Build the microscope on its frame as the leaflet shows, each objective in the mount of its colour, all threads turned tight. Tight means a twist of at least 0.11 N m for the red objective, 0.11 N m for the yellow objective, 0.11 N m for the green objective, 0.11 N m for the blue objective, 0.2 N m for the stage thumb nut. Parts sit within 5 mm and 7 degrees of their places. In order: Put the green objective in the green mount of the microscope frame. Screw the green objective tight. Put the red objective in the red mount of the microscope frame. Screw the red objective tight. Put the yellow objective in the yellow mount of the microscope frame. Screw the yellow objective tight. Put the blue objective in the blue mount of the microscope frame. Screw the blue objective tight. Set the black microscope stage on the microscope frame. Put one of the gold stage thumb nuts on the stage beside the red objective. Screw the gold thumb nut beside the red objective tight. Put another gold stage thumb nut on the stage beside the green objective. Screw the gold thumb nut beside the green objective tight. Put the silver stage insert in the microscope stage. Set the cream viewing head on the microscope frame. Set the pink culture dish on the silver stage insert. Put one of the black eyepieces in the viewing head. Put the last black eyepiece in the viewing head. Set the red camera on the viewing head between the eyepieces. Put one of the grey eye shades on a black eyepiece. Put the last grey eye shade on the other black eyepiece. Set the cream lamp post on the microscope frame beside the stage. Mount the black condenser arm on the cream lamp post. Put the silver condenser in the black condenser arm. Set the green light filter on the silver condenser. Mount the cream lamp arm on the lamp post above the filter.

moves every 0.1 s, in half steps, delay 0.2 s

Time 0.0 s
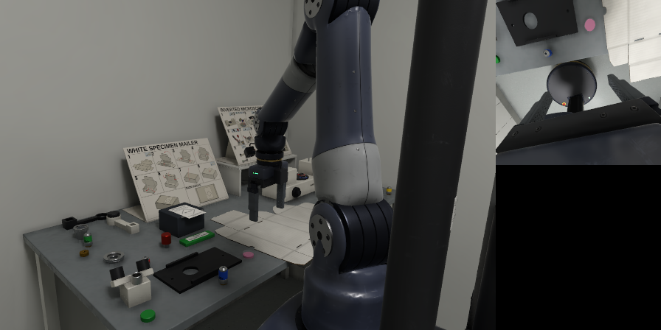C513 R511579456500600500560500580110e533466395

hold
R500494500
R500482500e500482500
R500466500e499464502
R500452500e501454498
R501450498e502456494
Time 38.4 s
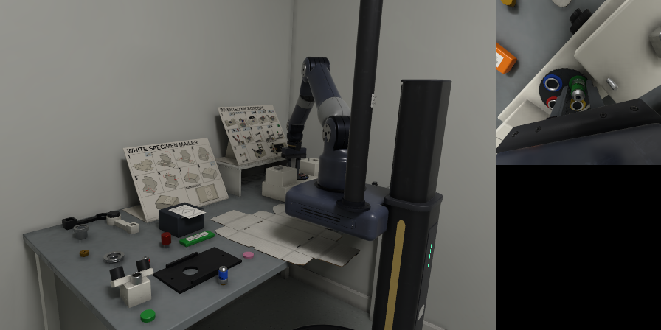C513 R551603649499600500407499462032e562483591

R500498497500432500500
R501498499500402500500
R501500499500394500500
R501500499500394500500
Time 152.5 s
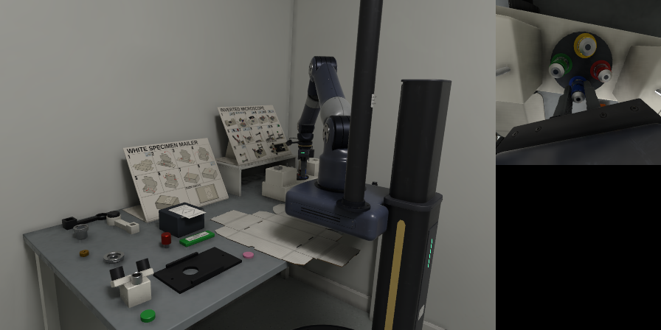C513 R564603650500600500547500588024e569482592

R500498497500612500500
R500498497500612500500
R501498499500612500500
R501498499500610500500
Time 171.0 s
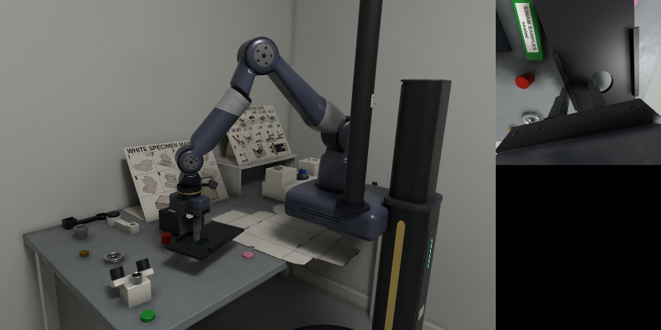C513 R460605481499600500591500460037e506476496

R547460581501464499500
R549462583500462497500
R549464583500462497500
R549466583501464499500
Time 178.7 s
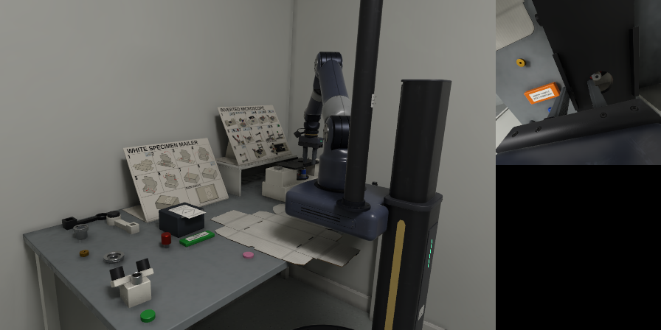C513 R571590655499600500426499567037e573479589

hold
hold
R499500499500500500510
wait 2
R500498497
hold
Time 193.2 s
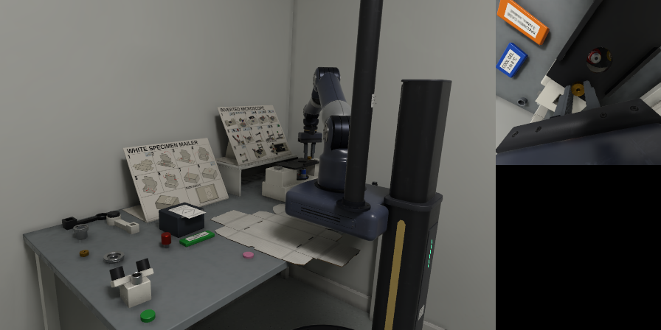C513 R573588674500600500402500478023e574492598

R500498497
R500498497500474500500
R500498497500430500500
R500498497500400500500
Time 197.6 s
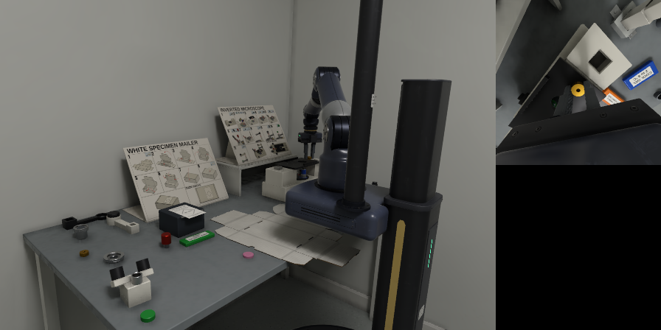C513 R574588673500600500600500507023e574491597

R501498499501612499500
R501498499501612499500
R501498499500612500500
R500498497500612500500
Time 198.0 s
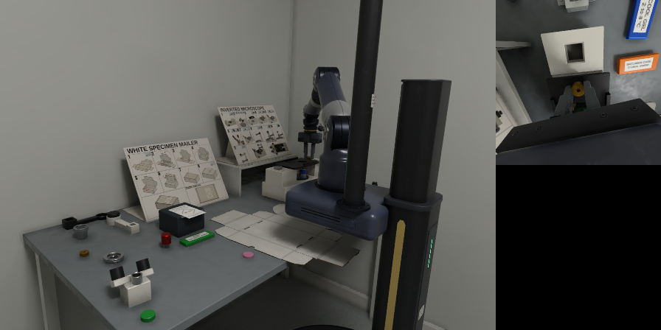C513 R573588673500600500573500431023e574492597

R500498497501612499500
R500498497501610499500
R502498496501612499500
R502498496500612500500
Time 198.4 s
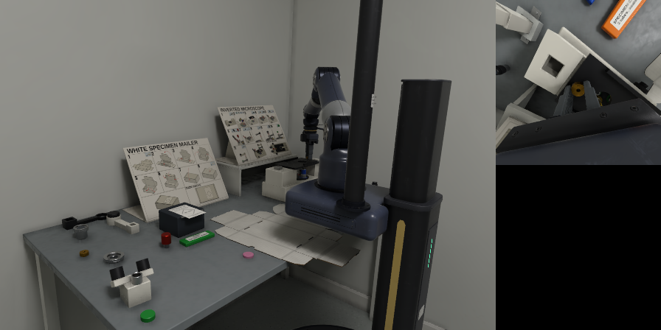C513 R573588674500600500498500400023e574492597

R502498496500612500500
R502498496501612499500
R502498496501610499500
R502498496500586500500
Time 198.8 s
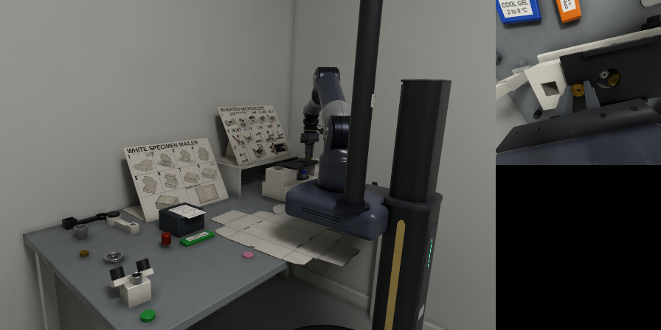C513 R573588674500600500425500434023e574492597

R502498496500542500500
hold
R502498496500502500500
hold
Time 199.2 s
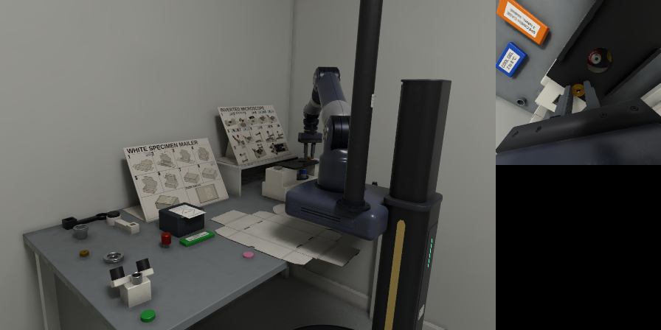C513 R574588674500600500402500478023e574492597

hold
R502498496500498500510
R502498496500498500509
hold
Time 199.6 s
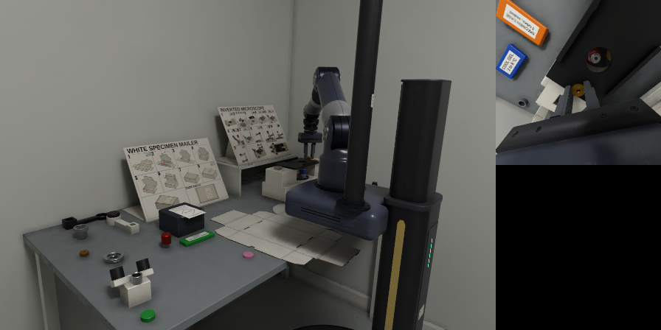C513 R574588674500600500402500479023e574492597

R499498499
R499498499500476500500
R499498499500436500500
R501498499500406500500
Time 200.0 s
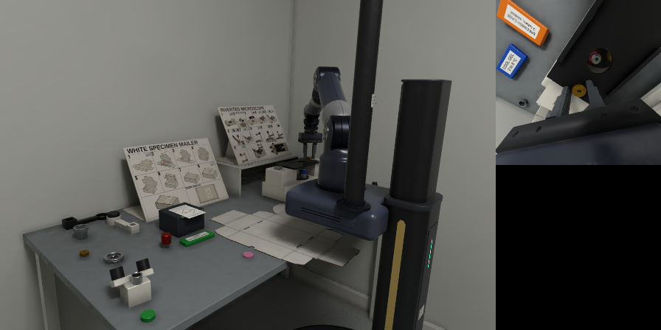C513 R574588673500600500403500477032e574492597

R500498497500396500500
R500498497500394500500
R499498499500398500500
R500498500500396500500
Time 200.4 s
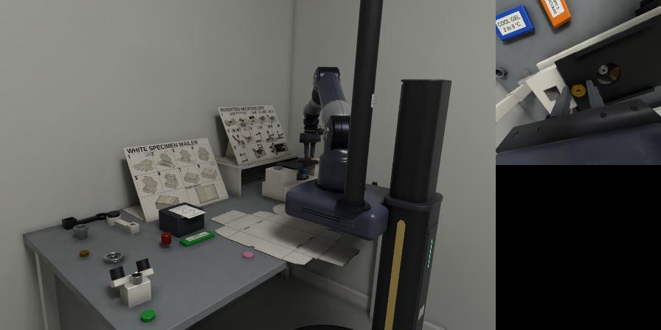C513 R574588673500600500439500420032e574492597

R501500499500396500500
R500500497500396500500
R500498497500398500500
R500496497500396500500
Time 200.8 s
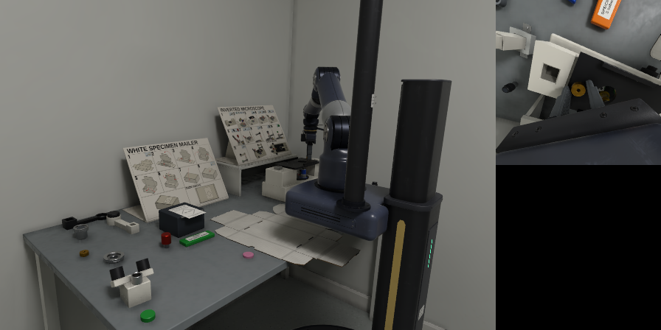C513 R574588673500600500513500401032e574492597

R501498499500396500500
R501498499500398500500
R500498497500396500500
R499498499500396500500
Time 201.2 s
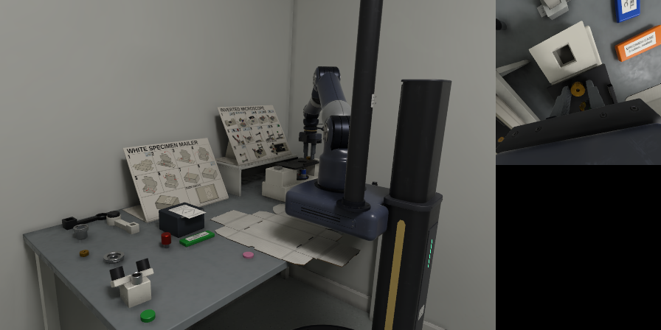C513 R574588673500600500578500438032e574491597

R499498499500394500500
R500500497499398499500
R500498497499396499500
R500498497500396500500
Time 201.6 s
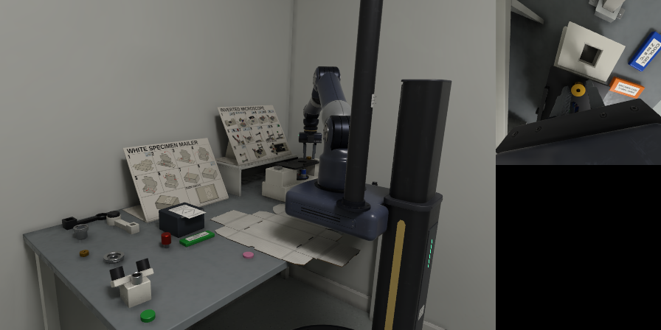C513 R574588673500600500599500511032e574491597

R501498499500396500500
R501498499500396500500
R499498499500396500500
R500498497500398500500
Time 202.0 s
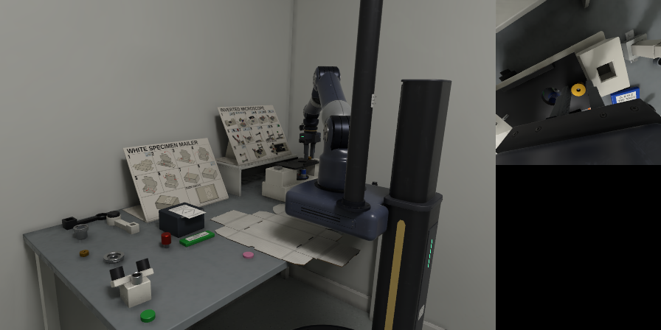C513 R574588673500600500563500578032e574491597

R500498497500396500500
R501498499500420500500
R500498500500462500500
R499500499500490500500
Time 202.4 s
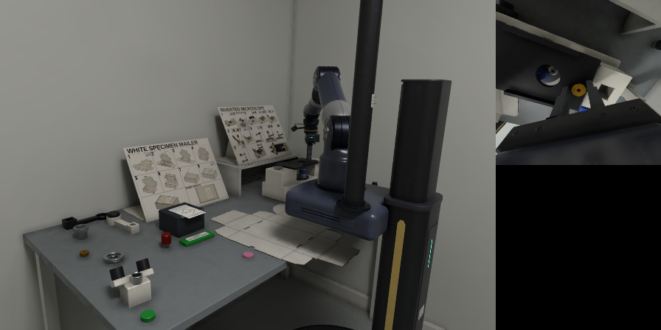C513 R574588673500600500493500600032e574491597

hold
R500498497500500500495
hold
R501498499500502500495
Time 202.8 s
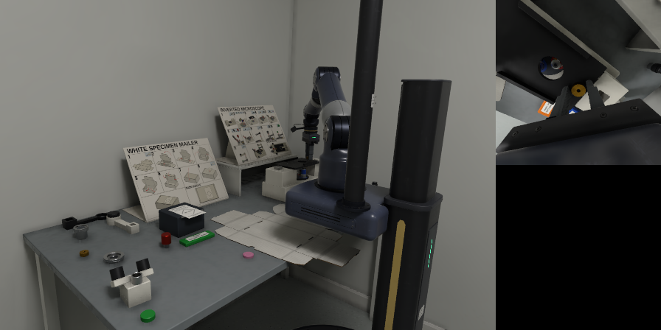C513 R573588673500600500483500598032e574491597

R501498499500502500495
R500498497500500500500
R500498497500500500495
hold
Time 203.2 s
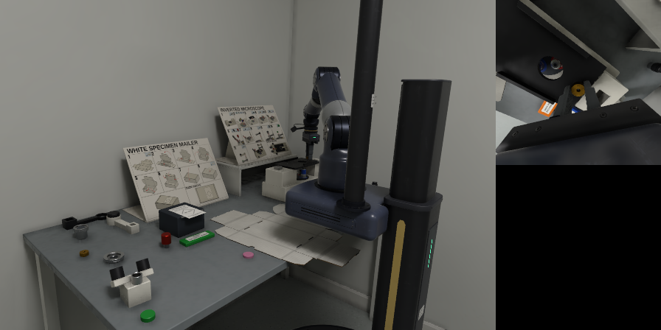C513 R574588674500600500483500599024e574492597

R500498497500500500495
hold
R500498497500500500504
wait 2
R500498497500542500500
R500498497500586500500
R500498497500604500500
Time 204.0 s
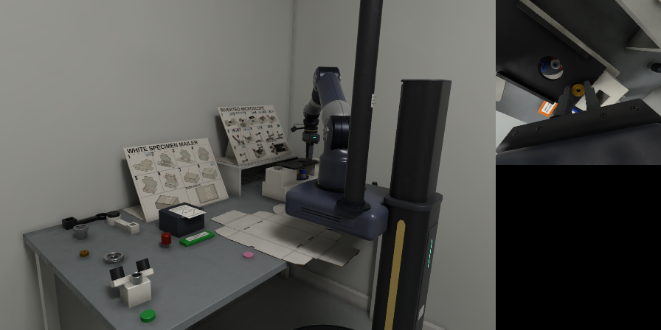C513 R574588674500600500486500599023e574492597

R500498497500602500500
R500498497500604500500
R500498497501604499500
R500498497501604499500
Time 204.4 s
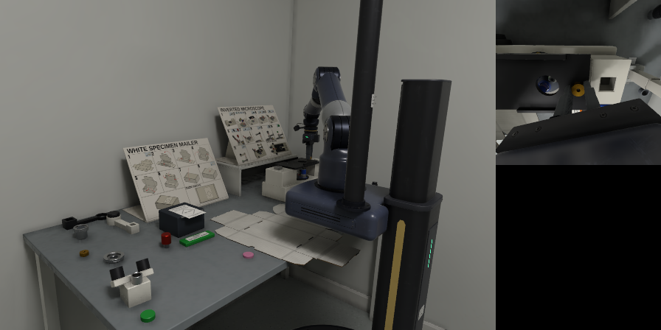C513 R574588673500600500559500581023e574492597

R500498497500604500500
R500498497500602500500
R500498497500604500500
R501498499500604500500
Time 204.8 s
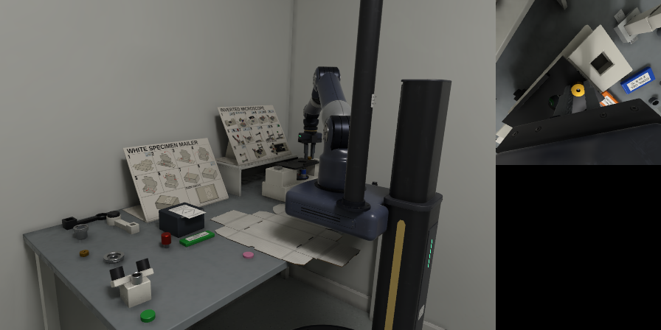C513 R574588673500600500599500517023e574492597

R501498499500602500500
R501498499501604499500
R501498499501604499500
R501498499500602500500
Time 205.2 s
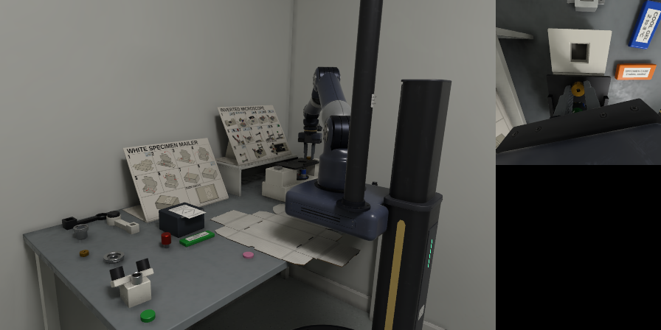C513 R573588673500600500582500443023e574492597

R501498499500602500500
R501498499501604499500
R500498497501604499500
R502498496500604500500
